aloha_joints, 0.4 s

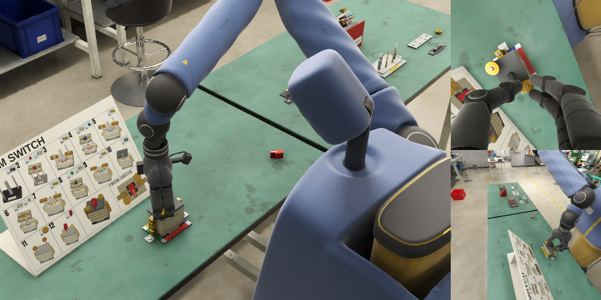R joints 124 8 -105 122 -63 23 55, 516 127 104, -1 0 -100, -87 49 1, 10, tips 0 -17 176, 15 15 177, -15 16 178. Torso joints 559. Base. Camera -477 835 1236, 57 -54 -62, -69 -73 0
[2.156, 0.141, -1.834, 2.133, -1.108, 0.399, 0.953, 0.07, 0.000, -0.017, 0.176, 0.015, 0.015, 0.177, -0.015, 0.016, 0.178, 0.559, 0.000, 0.000, 0.000]

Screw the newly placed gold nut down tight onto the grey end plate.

[2.114, 0.155, -1.788, 2.139, -1.163, 0.379, 1.738, 0.00, 0.000, -0.014, 0.174, 0.015, 0.014, 0.177, -0.015, 0.013, 0.177, 0.559, 0.000, 0.000, 0.000]
